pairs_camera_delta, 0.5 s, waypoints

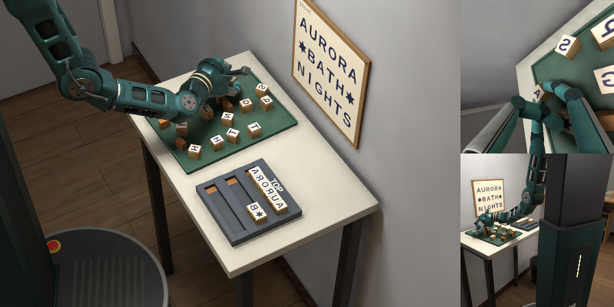R -1 -192 1943, 38 -9 92, -31 92 22, 32, tips 0 29 105, 18 11 157, -20 11 157. Base. Camera 1357, -2 -67 -74

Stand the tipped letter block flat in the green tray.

position x=-1 y=+0 z=+1 rotation rx=+0.2 ry=+0.0 rz=-0.1 grip=+7 thumb thumb_x=+0 thumb_y=+0 thumb_z=+2 index index_x=+2 index_y=+1 index_z=+0 middle middle_x=-5 middle_y=+3 middle_z=-5 | base forward=+0 left=+0 turn_left=+0.0
